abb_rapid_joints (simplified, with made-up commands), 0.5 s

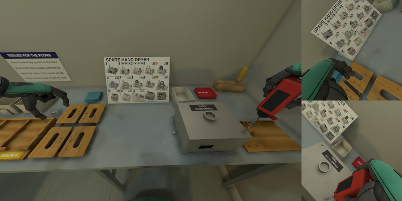R joints 150 109 -103 130 96 -92 10, 347 -376 298, 1 0 -100, 97 26 1, 35, tips 12 25 123, 17 75 125, 4 76 126, -13 63 121, -27 67 109. L joints 96 100 -79 121 100 -61 -9, 424 358 198, 0 0 -100, -87 49 0, 64, tips 15 -8 125, 23 -86 126, 7 -87 126, -10 -41 66, -21 -39 60. Torso joints 242. Base. Camera 144 -3 481, 75 -3 -66, -3 -100 0
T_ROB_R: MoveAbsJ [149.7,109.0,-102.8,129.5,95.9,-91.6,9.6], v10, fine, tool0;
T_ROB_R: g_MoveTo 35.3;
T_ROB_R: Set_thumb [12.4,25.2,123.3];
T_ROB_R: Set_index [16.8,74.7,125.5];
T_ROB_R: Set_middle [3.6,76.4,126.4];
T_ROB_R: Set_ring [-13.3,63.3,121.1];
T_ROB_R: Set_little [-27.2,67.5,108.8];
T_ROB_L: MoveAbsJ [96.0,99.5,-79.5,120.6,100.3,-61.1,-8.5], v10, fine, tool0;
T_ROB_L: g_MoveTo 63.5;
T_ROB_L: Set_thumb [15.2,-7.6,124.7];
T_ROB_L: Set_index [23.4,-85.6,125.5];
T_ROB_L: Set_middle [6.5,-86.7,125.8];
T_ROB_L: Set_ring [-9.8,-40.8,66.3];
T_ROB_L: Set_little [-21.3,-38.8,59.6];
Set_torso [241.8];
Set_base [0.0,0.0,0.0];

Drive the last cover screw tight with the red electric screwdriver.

T_ROB_R: MoveAbsJ [149.0,110.3,-102.9,130.4,95.0,-90.9,9.0], v20, fine, tool0;
T_ROB_R: g_MoveTo 20.3;
T_ROB_R: Set_thumb [16.9,73.1,97.5];
T_ROB_R: Set_index [20.4,37.9,111.5];
T_ROB_R: Set_middle [5.2,54.4,119.0];
T_ROB_R: Set_ring [-12.0,64.6,122.0];
T_ROB_R: Set_little [-27.1,67.5,108.9];
T_ROB_L: MoveAbsJ [96.0,99.4,-79.5,120.6,100.3,-61.1,-8.4], v10, fine, tool0;
T_ROB_L: g_MoveTo 63.7;
T_ROB_L: Set_thumb [15.3,-6.9,124.7];
T_ROB_L: Set_index [23.3,-85.4,125.5];
T_ROB_L: Set_middle [6.5,-86.5,125.8];
T_ROB_L: Set_little [-20.5,-38.9,59.5];
Set_base [0.2,0.0,0.0];
